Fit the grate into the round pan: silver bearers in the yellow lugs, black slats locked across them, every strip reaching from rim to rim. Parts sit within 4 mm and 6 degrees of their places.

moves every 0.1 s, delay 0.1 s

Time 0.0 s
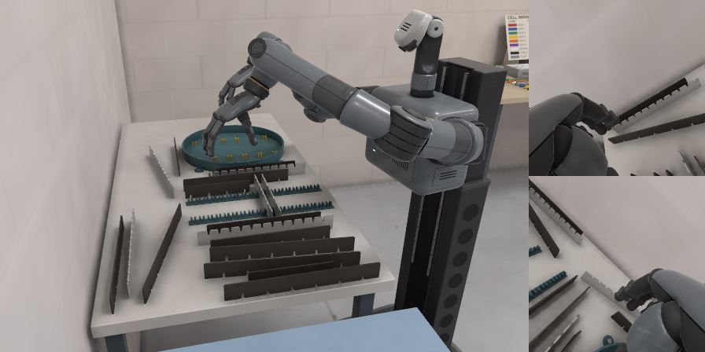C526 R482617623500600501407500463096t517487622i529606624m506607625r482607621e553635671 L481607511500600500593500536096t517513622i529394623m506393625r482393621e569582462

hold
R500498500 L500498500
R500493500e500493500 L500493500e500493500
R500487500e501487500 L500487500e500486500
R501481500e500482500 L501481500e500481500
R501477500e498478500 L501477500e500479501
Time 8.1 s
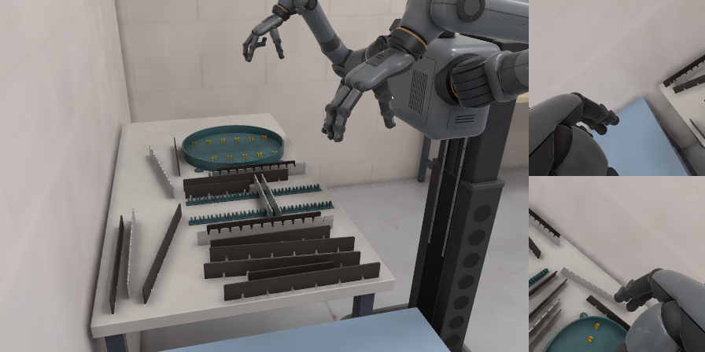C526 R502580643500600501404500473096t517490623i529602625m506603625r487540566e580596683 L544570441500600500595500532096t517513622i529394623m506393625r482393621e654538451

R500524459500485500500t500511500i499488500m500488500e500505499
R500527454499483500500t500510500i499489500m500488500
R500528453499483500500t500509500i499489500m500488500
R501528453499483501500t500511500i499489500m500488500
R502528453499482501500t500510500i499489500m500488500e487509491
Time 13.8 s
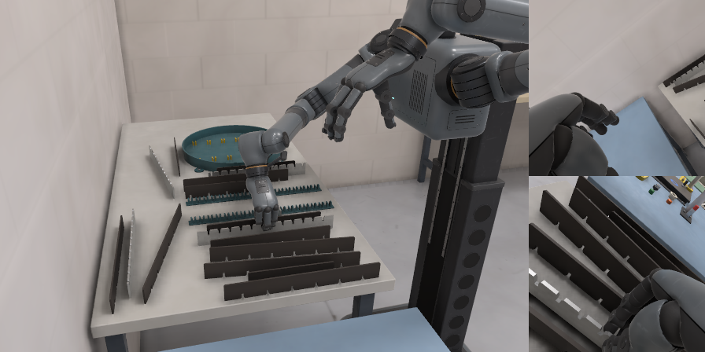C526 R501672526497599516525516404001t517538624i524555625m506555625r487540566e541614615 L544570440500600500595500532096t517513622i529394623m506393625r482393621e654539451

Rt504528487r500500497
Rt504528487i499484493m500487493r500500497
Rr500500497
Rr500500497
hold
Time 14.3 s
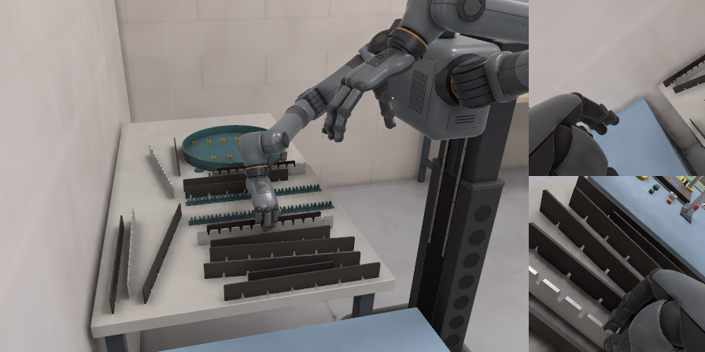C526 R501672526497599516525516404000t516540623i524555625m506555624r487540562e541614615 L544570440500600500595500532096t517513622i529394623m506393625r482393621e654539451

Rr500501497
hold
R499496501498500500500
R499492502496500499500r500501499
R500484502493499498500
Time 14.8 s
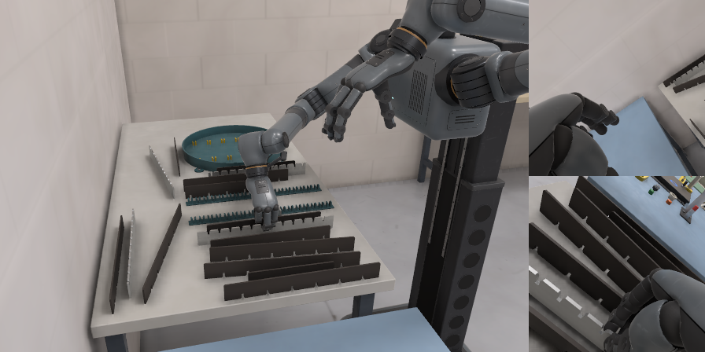C526 R501672526497599515525516404000t516540623i524555625m506555624r487541558e541614616 L544570440500600500595500532096t517513622i529394623m506393625r482393621e654539451

R500478501491498498500
R500472502491499498500
R500471502493499497500
R499474501495499498500
R499479500497500499500
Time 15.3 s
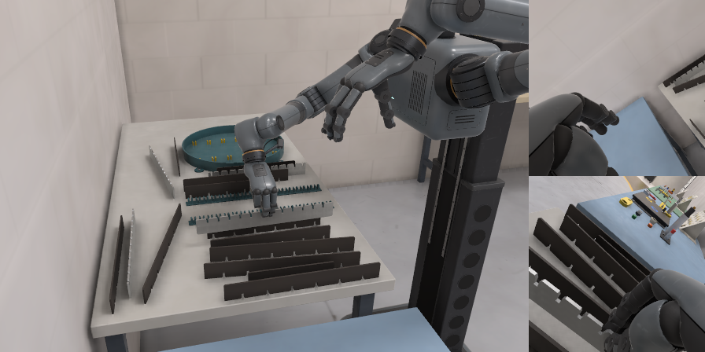C526 R501662526500600501526501404000t516541623i524555625m506555625r487542557e541614622 L543570440500600500595500532096t517513622i529394623m506393625r482393621e654539451

R500488500
hold
R501498501
hold
R500497502
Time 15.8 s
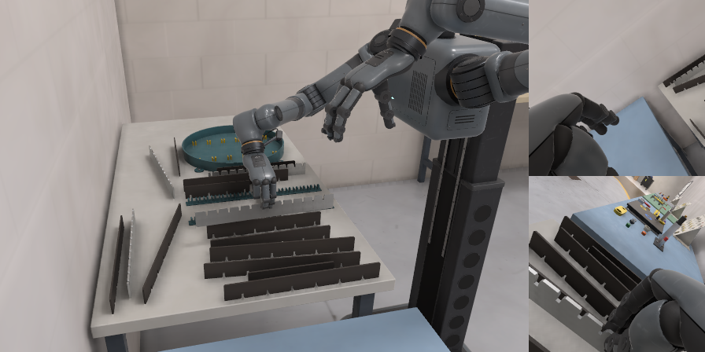C526 R501655526502600498527497404000t516541623i524555625m506555625r487542557e541613623 L543570440500600500595500532096t517513622i529394623m506393625r482393621e654539451

R498495510499502500500
R497494520499505500500
R495495535500510500500
R492497547500514500500
R491498553500515500500
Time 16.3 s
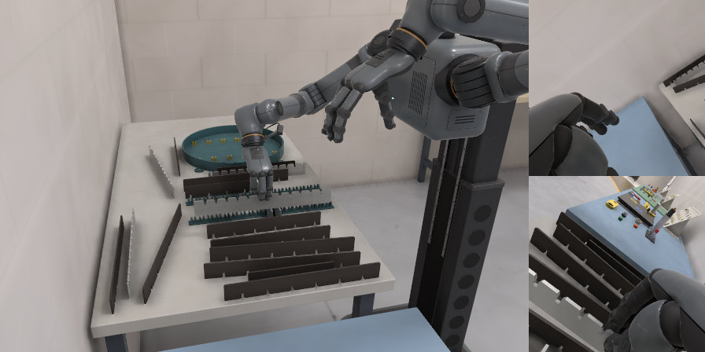C526 R499654538501600497516497401000t516541623i524555625m506555625r487542557e543614631 L543570440500600500595500532096t517513622i529394623m506393625r482393621e654539451

R491499554500515500500
R492499552500515500500
R491499552500515500500
R491499553500515500500
R491499554500515499500
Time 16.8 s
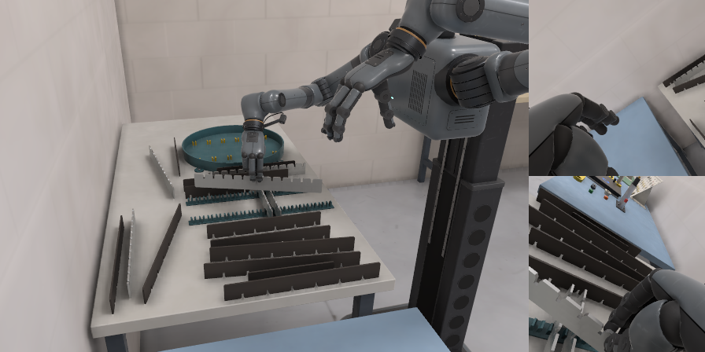C526 R494654567499600496487496401000t516541623i524555625m506555625r487542557e555614655 L543570440500600500595500532096t517513622i529394623m506393625r482393621e654539451

R491499553500515499500
R491499553501515500500t506527488i499483493m500486492r500501499
R492499553501515500500
R492499553500516500500e524485524
R492499553500516500500e523484522
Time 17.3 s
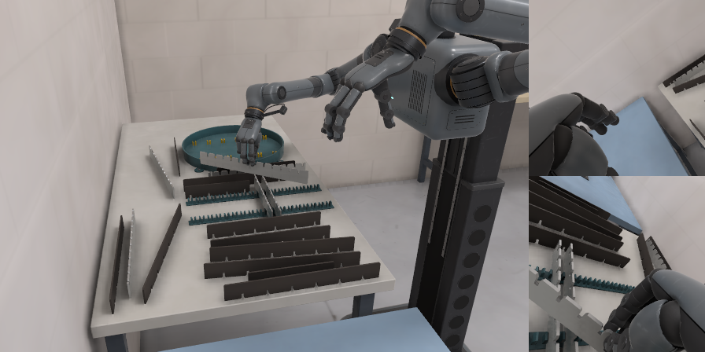C526 R490654596499600496459496409000t517541623i524555625m506555625r486543556e569609672 L543570440500600500595500532096t517513622i529394623m506393625r482393621e654539451

R491499554501515500500
R491499554501515500500
R491499553500515500500
R492499553500515500500
R492499553501516500500
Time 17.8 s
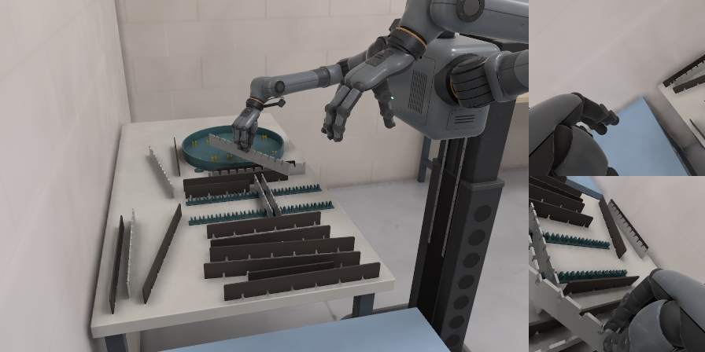C526 R485654626497600496434495425000t517541624i524555625m506555624r486543556e582602682 L543570441500600500595500532096t517513622i529394623m506393625r482393621e654539451

R492499553501516500500
R492499553501515500500
R492499552501515500500
R491498552501515500500
R492498553501515500500
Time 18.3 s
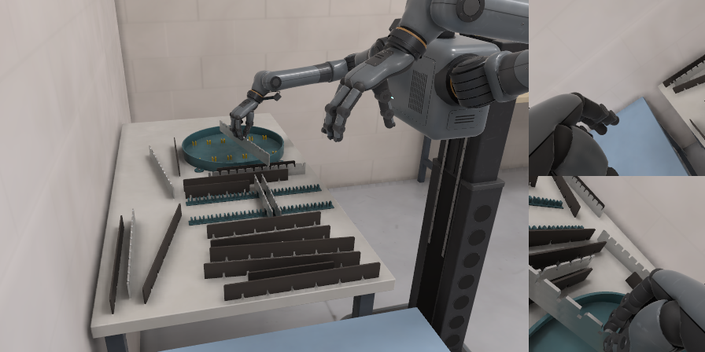C526 R480654655496600498415496447000t517541624i524555625m506555624r486543556e590598685 L543570441500600500595500532096t517513622i529394623m506393625r482393621e654539451

R492499552501515500500
R492501551500515500500
R493502545500513501500
R496508529501509501500
R498512513501504500500
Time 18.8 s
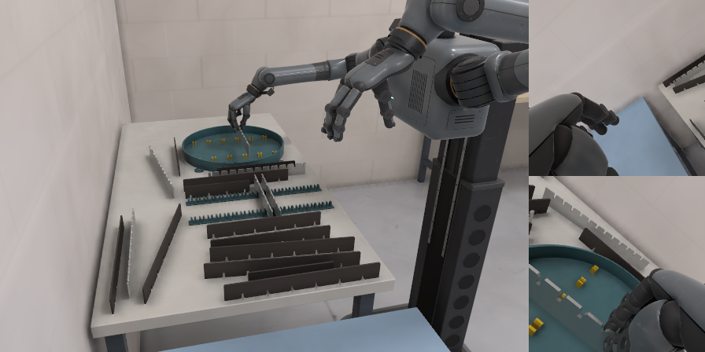C526 R476655681495600498405495470000t517541624i524556625m506555624r486543556e590598685 L543570441500600500595500532096t517513622i529394623m506393625r482393621e654539451

R500508503
R500500499
Rt504526487
hold
hold
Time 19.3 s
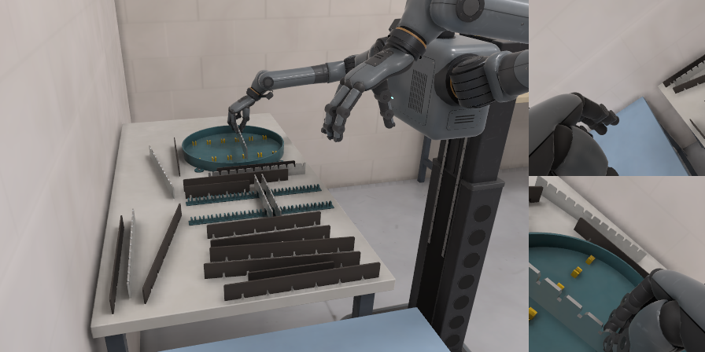C526 R476659684495600499404495473000t517541623i524556625m506555624r486543556e589600684 L543570441500600500595500532096t517513622i529394623m506393625r482393621e654539451

hold
hold
R501497499
hold
hold
hold
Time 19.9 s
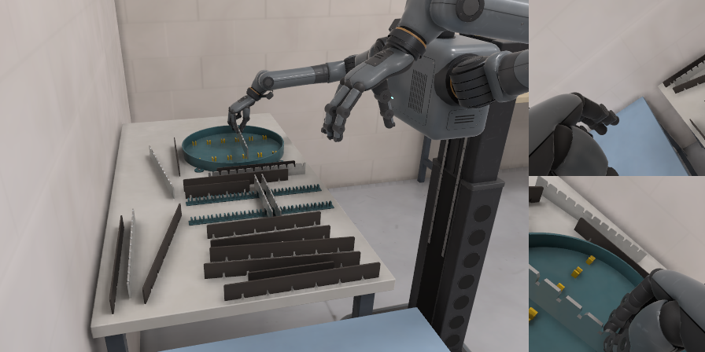C526 R476659684495600499404495473000t517541623i524555625m506555624r486543556e590600685 L543570441500600500595500532096t517513622i529394623m506393625r482393621e654539451

R501497499
R503496498499500501500
R504496497498499501500
R504499497
R502502499e500498501
R501504500
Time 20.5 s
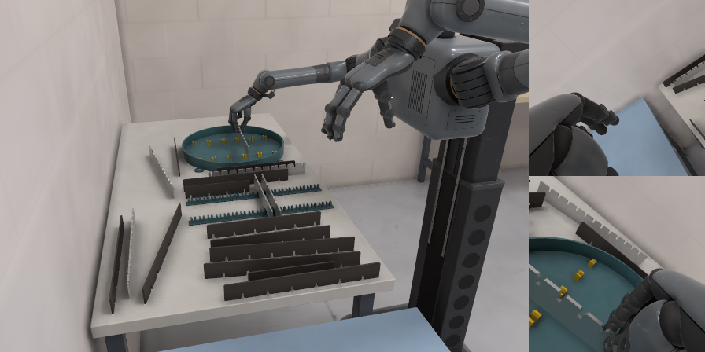C526 R477658683495600497404494472000t517541623i524555625m506554624r486543556e591600685 L543570441500600500595500532096t517513622i529394623m506393625r482393621e654539451

R500503500
R500503499
R501502499
R501502500
R501502500
